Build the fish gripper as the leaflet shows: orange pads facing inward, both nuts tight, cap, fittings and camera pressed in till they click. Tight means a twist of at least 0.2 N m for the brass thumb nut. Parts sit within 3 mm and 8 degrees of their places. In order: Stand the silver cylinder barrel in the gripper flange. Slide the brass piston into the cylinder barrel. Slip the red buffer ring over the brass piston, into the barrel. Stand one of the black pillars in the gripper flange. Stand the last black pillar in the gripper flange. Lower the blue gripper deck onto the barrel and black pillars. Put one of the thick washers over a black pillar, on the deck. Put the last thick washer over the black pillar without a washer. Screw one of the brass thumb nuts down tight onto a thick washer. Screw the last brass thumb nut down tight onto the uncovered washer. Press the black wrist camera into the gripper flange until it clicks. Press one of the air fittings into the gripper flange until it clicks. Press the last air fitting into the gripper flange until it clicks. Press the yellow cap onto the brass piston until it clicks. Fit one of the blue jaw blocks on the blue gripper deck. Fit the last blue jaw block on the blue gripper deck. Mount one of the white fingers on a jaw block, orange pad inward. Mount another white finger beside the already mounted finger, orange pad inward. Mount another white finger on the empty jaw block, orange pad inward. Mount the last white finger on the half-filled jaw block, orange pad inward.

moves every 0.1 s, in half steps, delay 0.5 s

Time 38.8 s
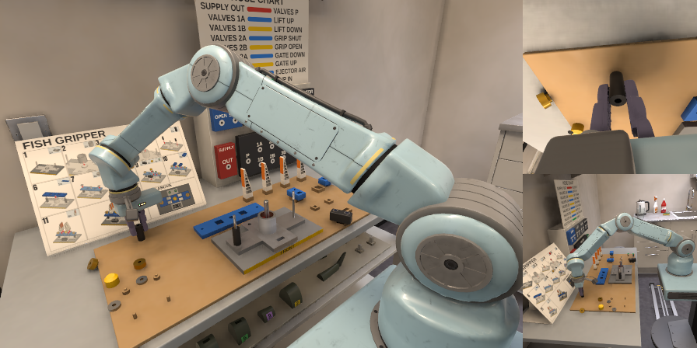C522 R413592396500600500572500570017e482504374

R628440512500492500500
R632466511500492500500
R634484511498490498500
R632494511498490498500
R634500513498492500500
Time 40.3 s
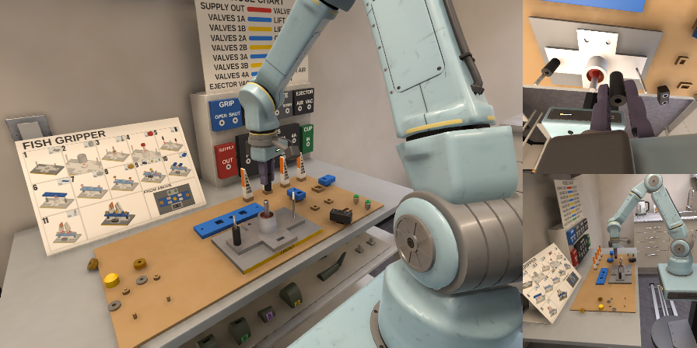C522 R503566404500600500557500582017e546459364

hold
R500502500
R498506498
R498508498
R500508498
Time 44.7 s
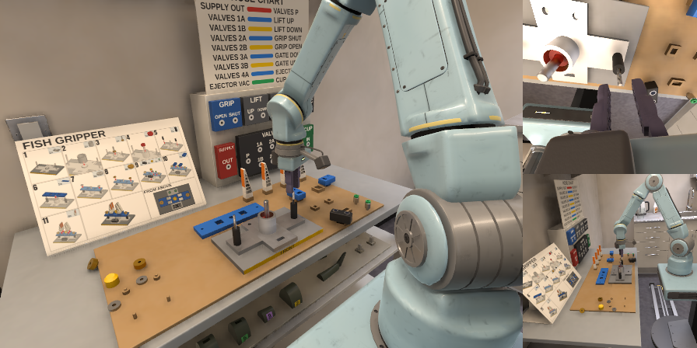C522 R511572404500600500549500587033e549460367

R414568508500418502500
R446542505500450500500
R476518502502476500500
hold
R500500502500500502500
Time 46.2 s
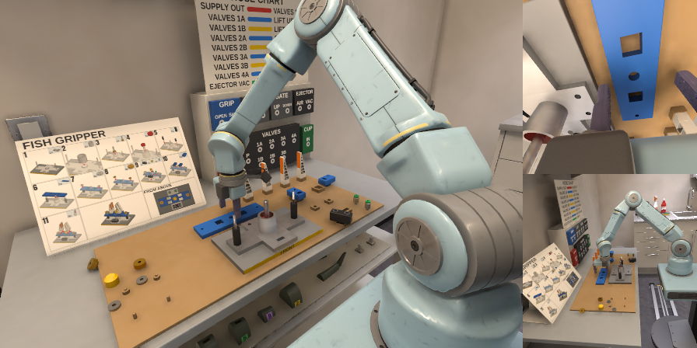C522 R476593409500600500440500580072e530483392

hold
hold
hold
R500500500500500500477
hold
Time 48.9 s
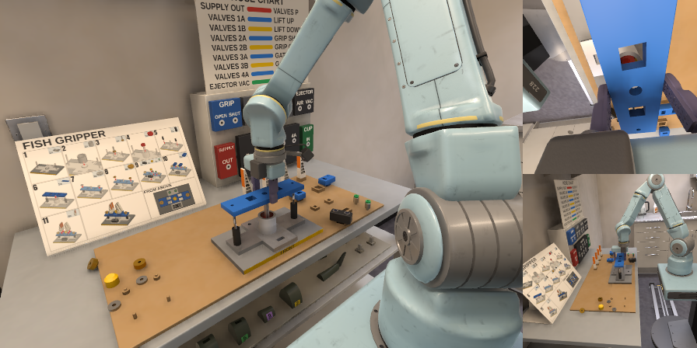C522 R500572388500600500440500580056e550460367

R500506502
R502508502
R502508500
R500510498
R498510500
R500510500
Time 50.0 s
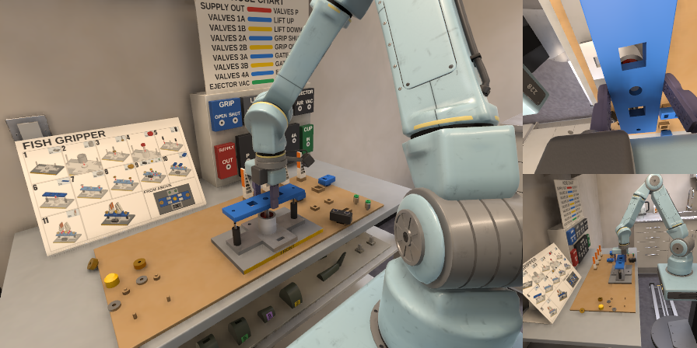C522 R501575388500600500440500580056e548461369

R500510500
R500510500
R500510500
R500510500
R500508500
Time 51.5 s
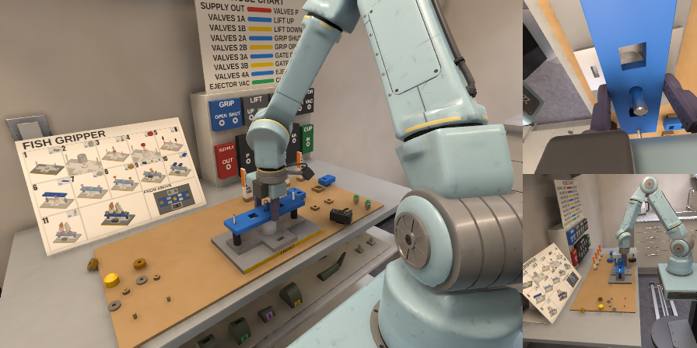C522 R501583388500600500440500580056e544464374

hold
hold
R502480498
R504460496
R504448496
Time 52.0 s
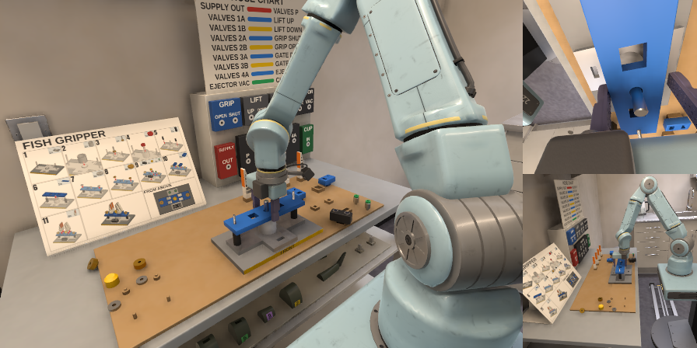C522 R501583388500600500440500580064e544465374

R498448498500502500466
R481464492
R460488482
R429500471500504498500e461512512
R406502459500506498500e441518516
R391508450500506500500
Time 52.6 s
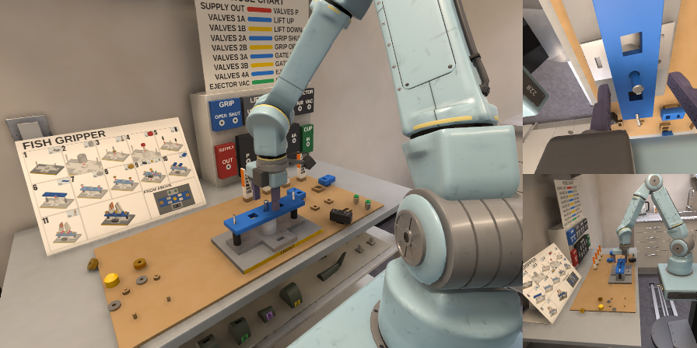C522 R501573388500600500441500581063e549460367

R384516447500506500500
R384530449500506500500
R382544447500506500500
R382558447500506500500
R386564449500506500500
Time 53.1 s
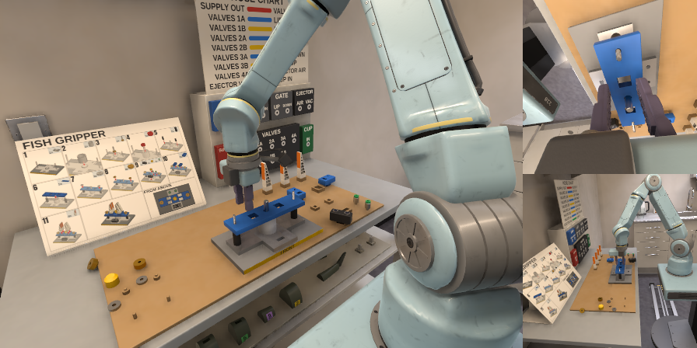C522 R480572378500600500444500583030e536463368

R393562452
R406552459502504502500
R433536470502504502500
R462522484
R485510495
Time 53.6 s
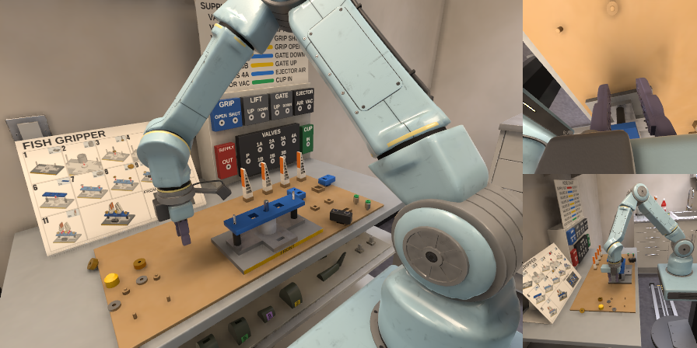C522 R449584364501600499449501586030e506477371

hold
hold
hold
R498512502
R498524502
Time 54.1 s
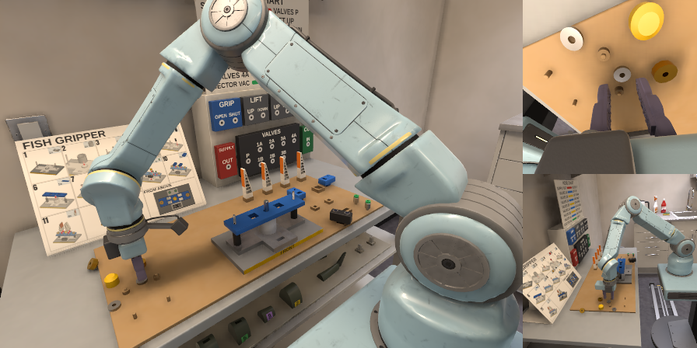C522 R433593356500600500451500587030e491487368

R498526504
R498518504e493514511
R498510504
hold
hold
R500502500500500500488
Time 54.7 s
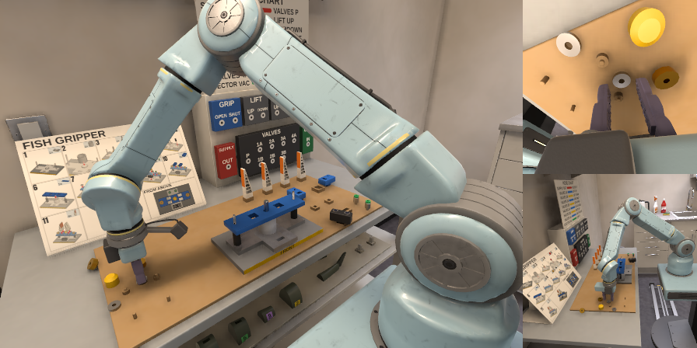C522 R432596357500600500451500587030e489489368

hold
hold
hold
R500500498500500500495
hold
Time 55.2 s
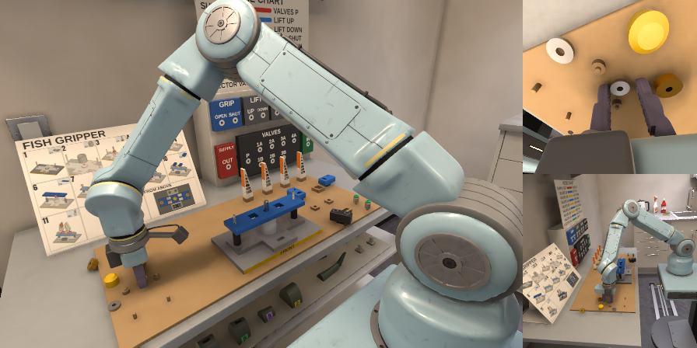C522 R432598357500600500451500587030e489490369

R500498500
R502486502
R504470502
R521444508
R544422520498502500500
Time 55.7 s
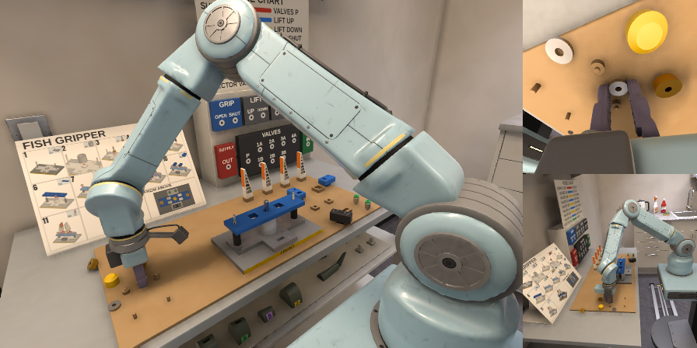C522 R432598357500600500451500587020e489490369

R576410535
R599414543498502500500
R613436545500504498500
R617458549500504498500
R613480549
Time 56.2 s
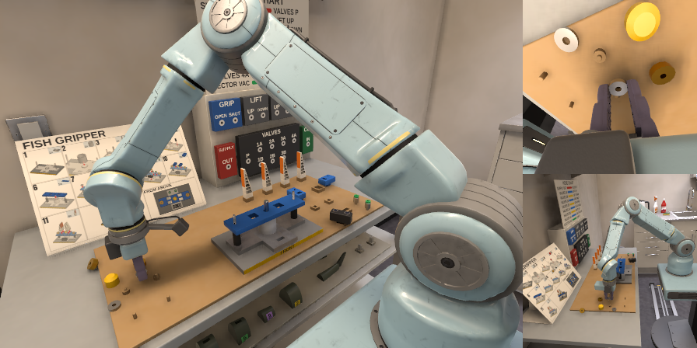C522 R435589359500600500451499587020e497482369

R609494546498502500500e583474502
R584502536
R557504525500502500500
R529504511
R509502505
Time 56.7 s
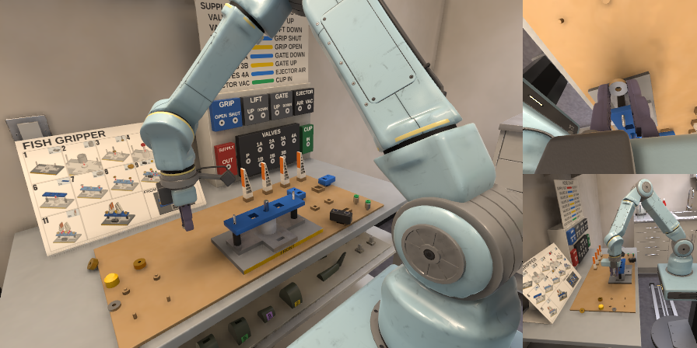C522 R463572371500600500454499589020e525465367

R500502502
hold
hold
hold
R500502502
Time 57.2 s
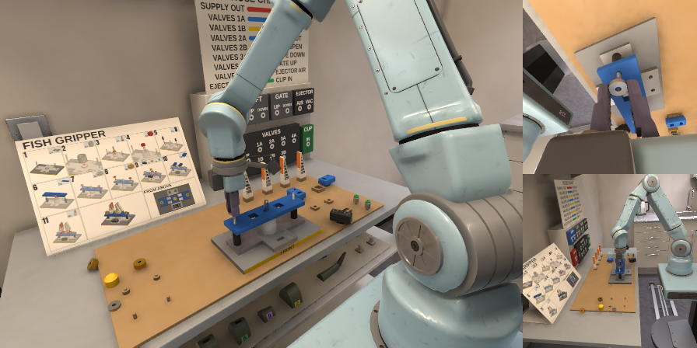C522 R480572378500600500455500589020e535462367

R502506502
R502510502
R500512500
R500512500
R500512500
R500510500
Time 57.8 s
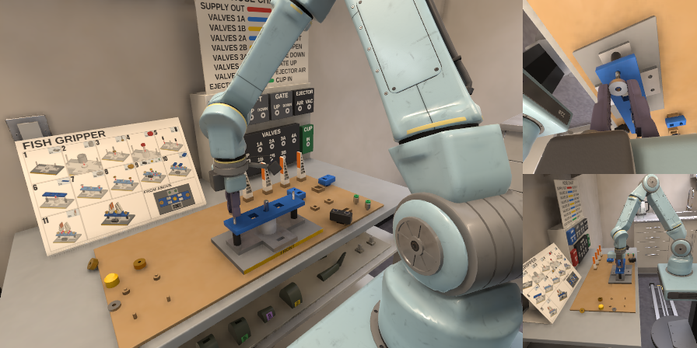C522 R480573378500600500455500589020e535462368

R500510500
R500510500
R500512500
R500512500
R500510500
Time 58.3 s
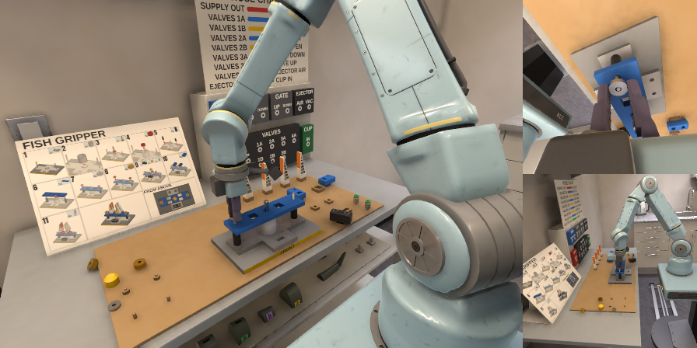C522 R480576379500600500455500589020e533464370

R500506500
hold
hold
R500500500500500500510
R500500500500500500509
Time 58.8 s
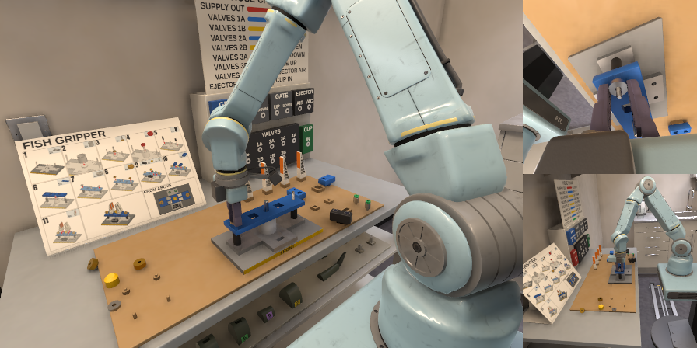C522 R480579379500600500455500589020e531465371

hold
hold
hold
hold
R502490498
R504478496
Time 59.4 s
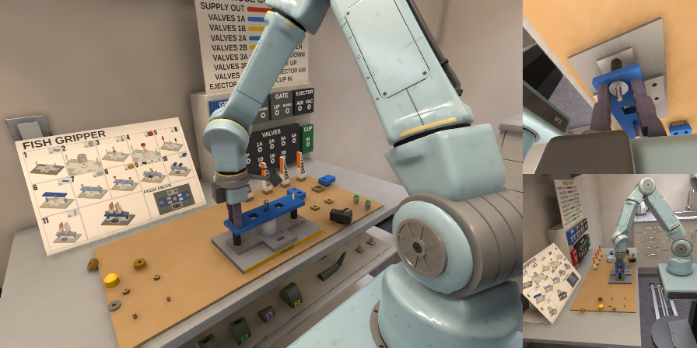C522 R480580379500600500455500589029e531465371

R502466496
R496462496500502500508
R481474490500512500500
R464494477500524498500
R436508462500542498500
R415516448500558500500
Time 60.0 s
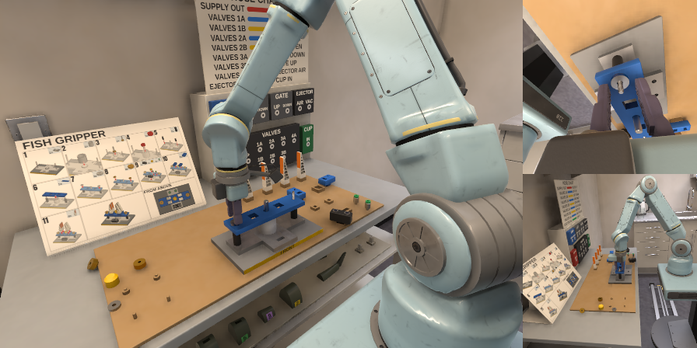C522 R481575378500600500455500589029e533463368

R402526441500566500500
R400536442502566500500
R395544438502570500500e395544476
R395550436502570500500
R397550438500570500500
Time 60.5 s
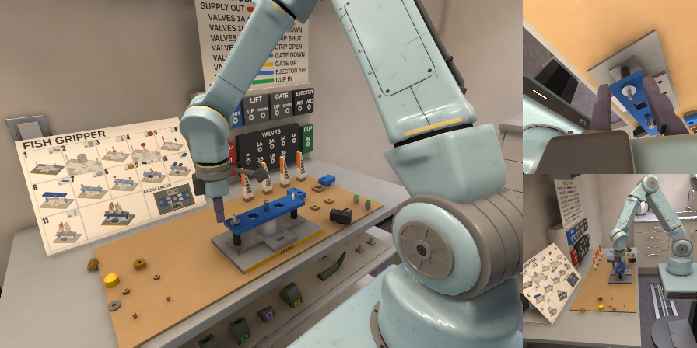C522 R467574370500600500485500599037e523464364

R400546440500568500500
R408538445502564500500
R423530453502554500500
R449518469500536502500
R472512485500518502500
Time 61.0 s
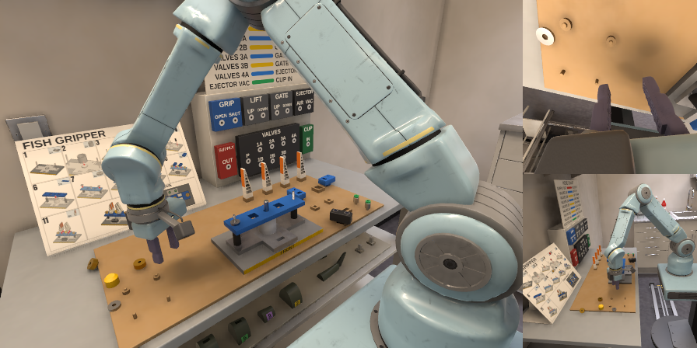C522 R439585353500600500548500588037e495476356

R489506493500508500500
R498502496500502500500
hold
hold
R502512502
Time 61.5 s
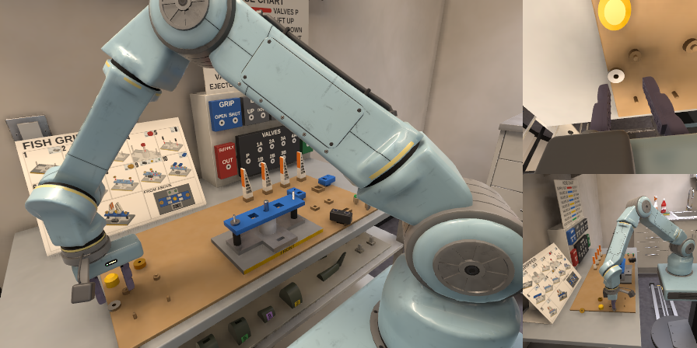C522 R422593342500600500580500560037e480486346

R502524504
R504528504
R504522504
R504512502
hold
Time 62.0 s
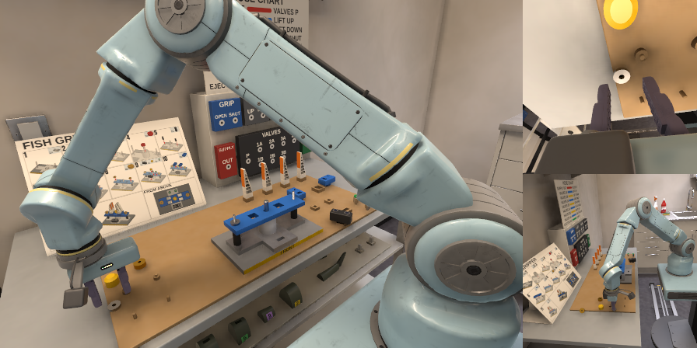C522 R421593342500600500580500560037e480486346

R500500500
hold
R500500500500500500481
hold
hold
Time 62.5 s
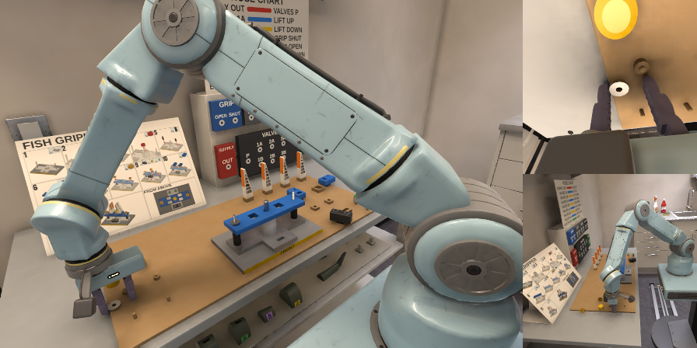C522 R422598342500600500580500560037e478489347

hold
R500500500500500500495
hold
R500498500
R500488500
R502472502
R517448514
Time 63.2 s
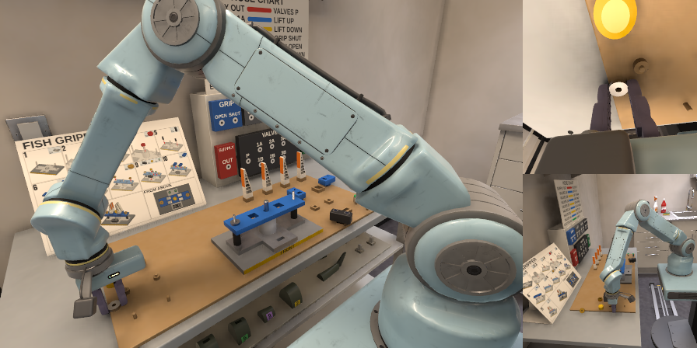C522 R422598342500600500580500560020e478489347

R539426528
R567414546e581432526
R588414560e597428529
R599428571498500500500
R601448570
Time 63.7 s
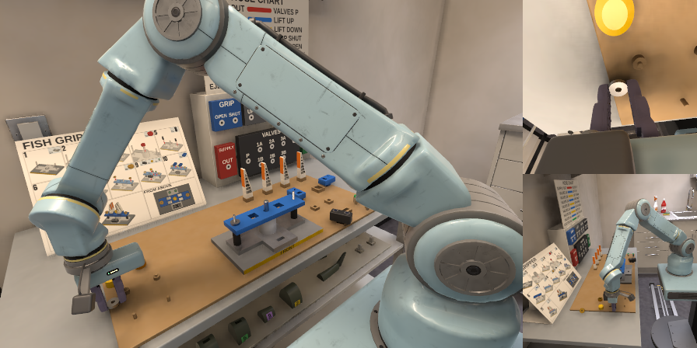C522 R423594343500600500580500560020e482484347

R604470572
R606488572
R606498572
R604500572
R606500572
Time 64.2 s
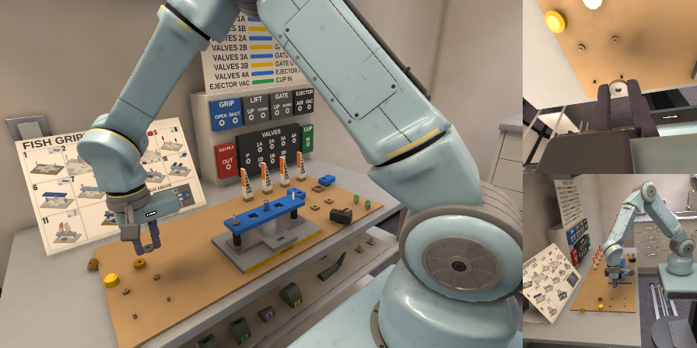C522 R444573358499600500580501560020e507466353

R603500570
R604500572
R604500572
R603500570
R599500567
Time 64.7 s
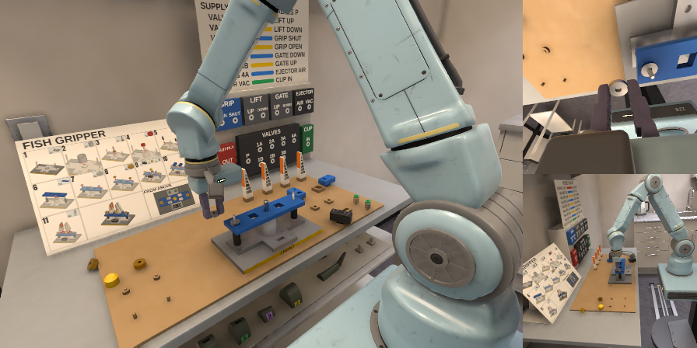C522 R473571378500600500580500560020e525460357

R582502556500500500500
R558504540
R532506523
R513508509
hold
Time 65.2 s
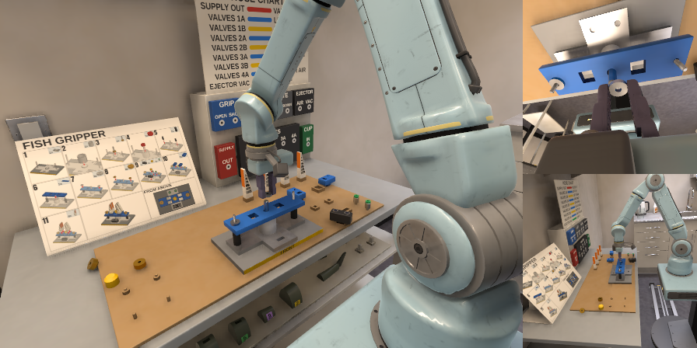C522 R499571396500600500580500560020e538458361

hold
hold
R500502500
R500504500
R500508498
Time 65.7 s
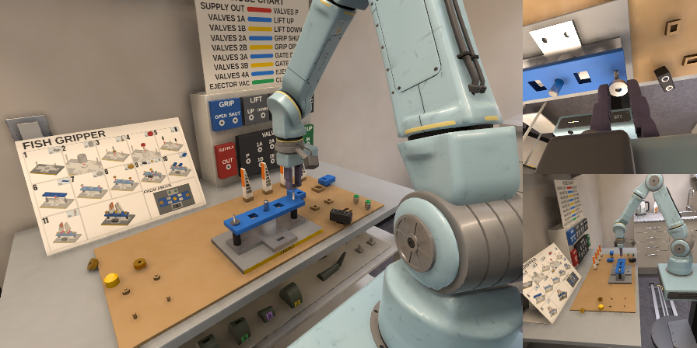C522 R512572406500600500580500560020e544459364

R500510498
R500510500
R500510502
R500508500
R500508500
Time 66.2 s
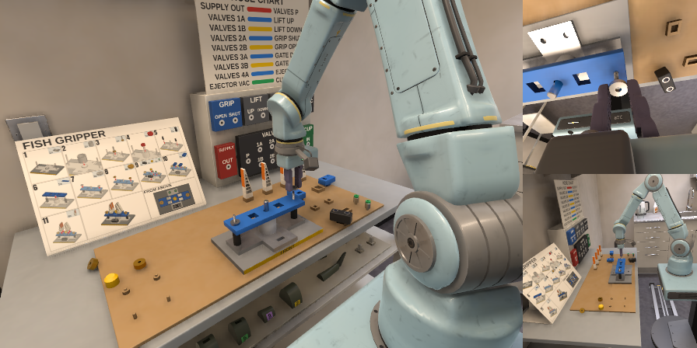C522 R512573405500600500580500560020e544459365

R500510500
R500510500
R500510500
R500510500
R500510500
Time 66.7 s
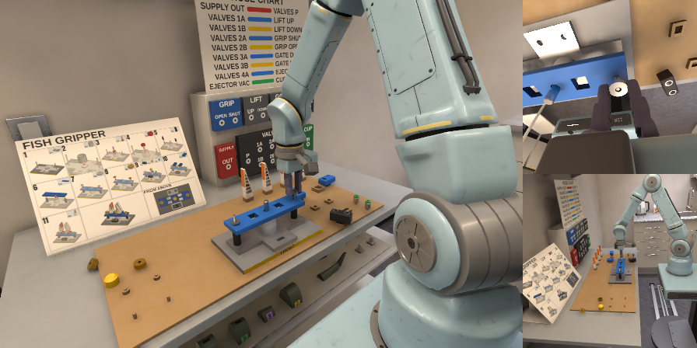C522 R512576405500600500580500560020e543460367

R500510500e503506510
R500508500
R500506500
hold
hold
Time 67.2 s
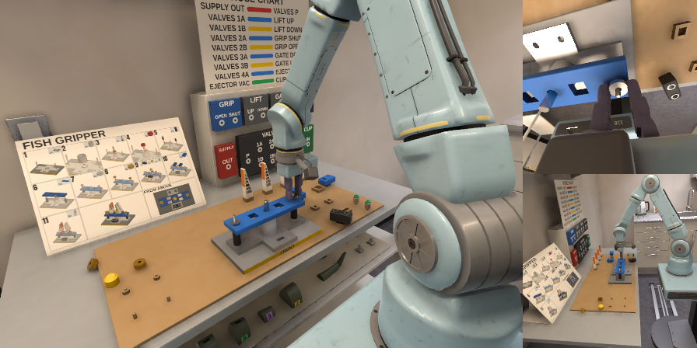C522 R512579405500600500580500560020e542462369

R500500500500500500510
R500500500500500500509
hold
hold
hold
hold
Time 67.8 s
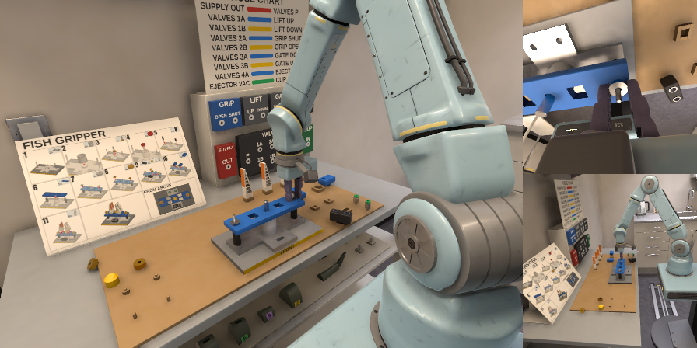C522 R512580405500600500580500560020e542462370

R498492498
R496480496
R498466496
R496458498500498500512
R479470492500486500500
R456484484500472500500
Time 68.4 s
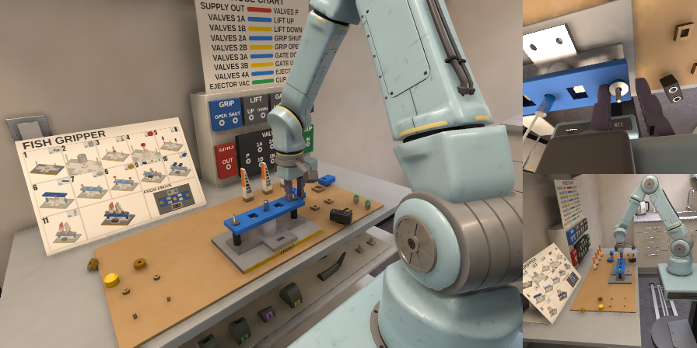C522 R512579405500600500580500560029e542462369

R427494469498452500500
R403500457498434500500
R389506453500424500500
R383512451500420500500
R382520449500420500500
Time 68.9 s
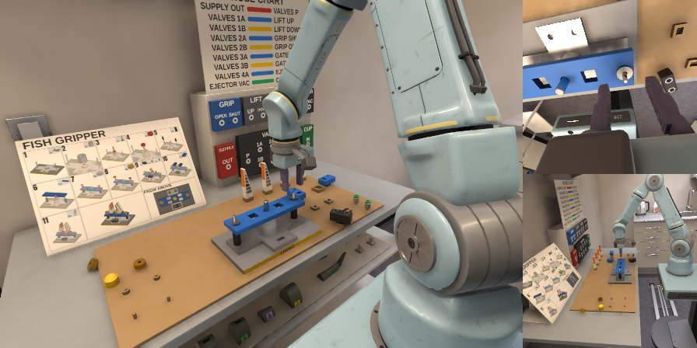C522 R507571403500600500573500568041e543459364

R380530447500420502500
R382540449500420502500
R382546449500420500500e417560538
R380550449500420500500e413568533
R382548449498422502500
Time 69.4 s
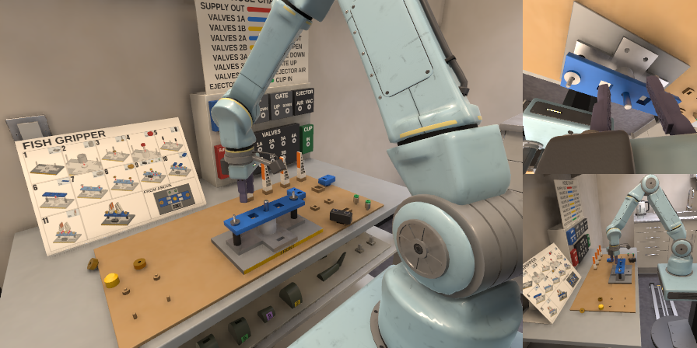C522 R478573390501600500511500599041e529464368

R391540452498426502500
R406532461500436500500
R435520472500456500500
R462512484500474502500
R483506496500488502500
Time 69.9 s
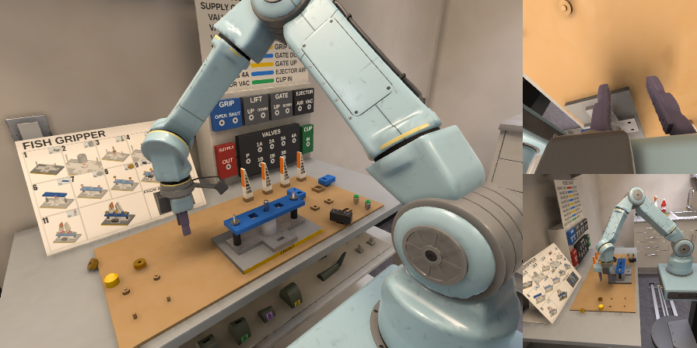C522 R445585375500600500439500579041e506481376

hold
hold
hold
R500506500
R498516502
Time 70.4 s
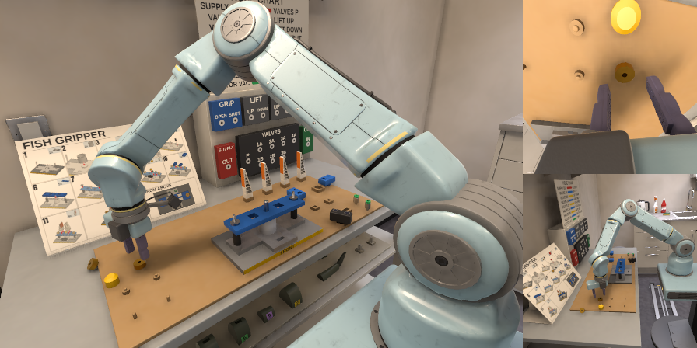C522 R429590369500600500414500551041e494491376

R498526502
R500532500
R498526500
R496514502
R498506502
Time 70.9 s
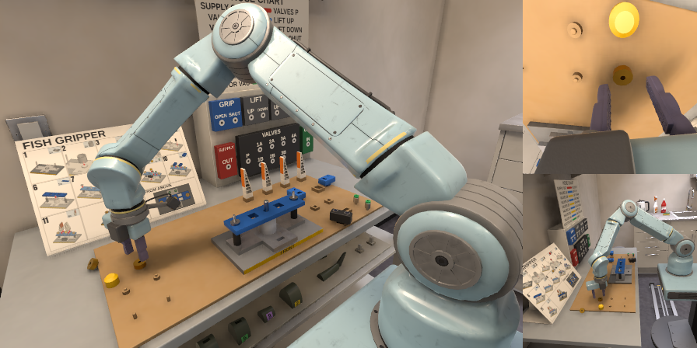C522 R429592369500600500414500551041e493492376

hold
hold
hold
R500500500500500500480
hold
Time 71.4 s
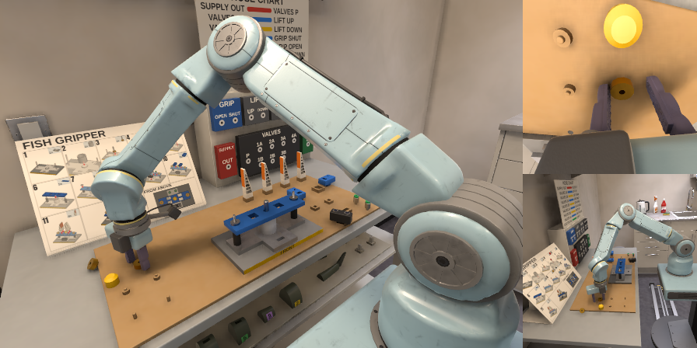C522 R428597369500600500414500551041e491495377

hold
hold
R500500500500500500494
hold
R500494500
R500484500
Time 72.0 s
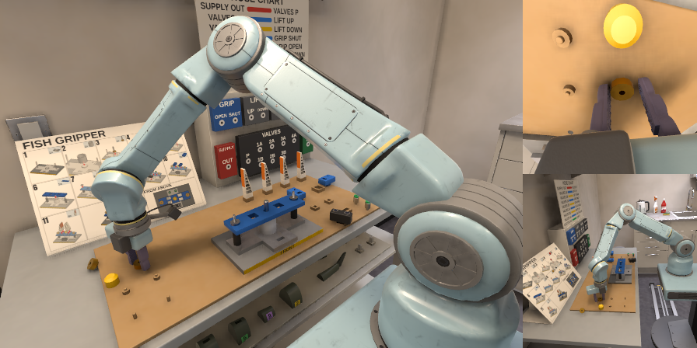C522 R428597369500600500414500551024e491495377

R512468503500488500500
R533450509500470500500
R558436516500448500500
R583432522498426500500
R595438525498414500500e603450526
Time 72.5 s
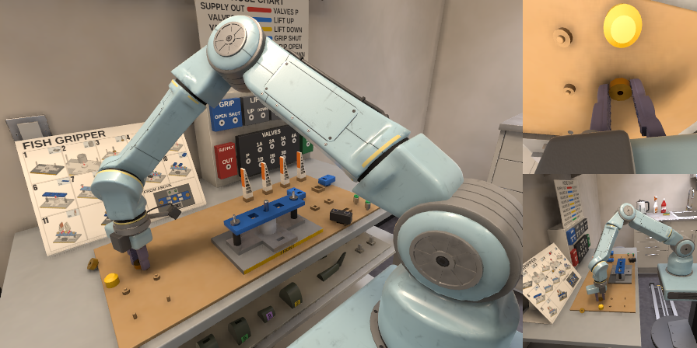C522 R428596369500600500414500551024e491494377

R597446527498412500500e605456524
R595452527498412500500e602462516
R595462525498414500500e600468512
R599474526498410500500e600476512
R597486525500412500500e594486513
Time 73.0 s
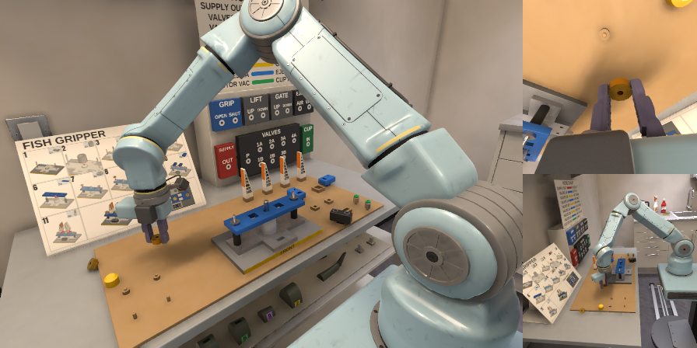C522 R446580374500600500400500498024e511481381

R580494520500428500500
R558502514498448498500
R531506509498470498500
hold
R500502500
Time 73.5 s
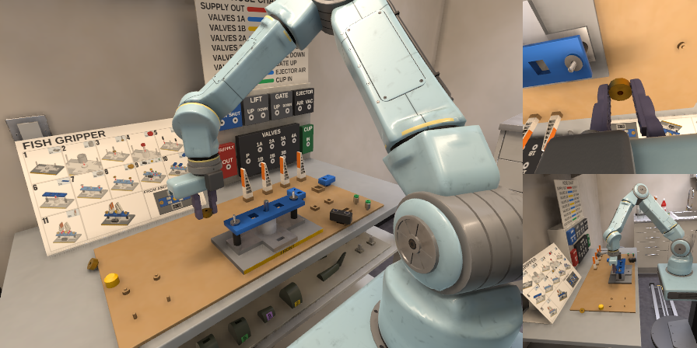C522 R472571381499600500435500424024e539473384

hold
hold
hold
R500502500
R500506500
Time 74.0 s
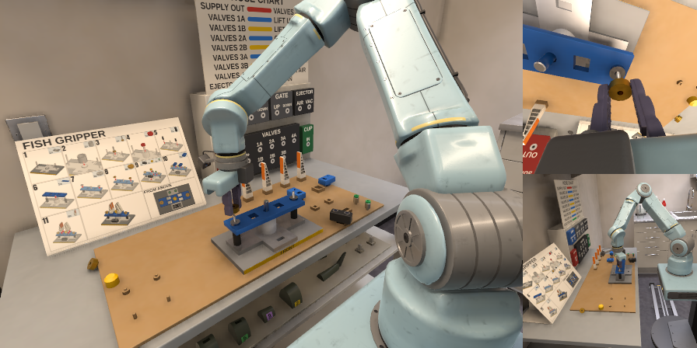C522 R480572383500600500455500410024e546473386

R500508500
R500510500
R500510500
R500510500
R500508500
R500508502
R500510500
